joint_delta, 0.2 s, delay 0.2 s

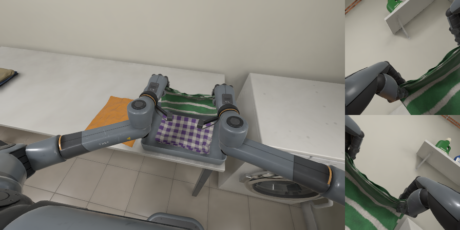R joints 32 55 -64 118 -33 -63 96, 589 -96 1032, 69 4 -72, 72 4 69, 1, tips 16 35 125, 24 52 125, 6 52 125, -13 47 121. L joints 24 54 -54 116 -32 -52 89, 606 114 1034, 68 -7 -73, -72 10 -69, 0, tips 16 -36 125, 24 -52 125, 6 -53 127, -13 -48 121. Torso joints 716. Base. Head 9 52. Camera 125 11 1464, 61 9 -78, 15 -99 0

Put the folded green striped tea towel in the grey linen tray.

R484469489403334531612499t501515496i499492497m500496498r500500500 L466455515401285560642499t504476491i499514494m500509495r500500500 B500500500
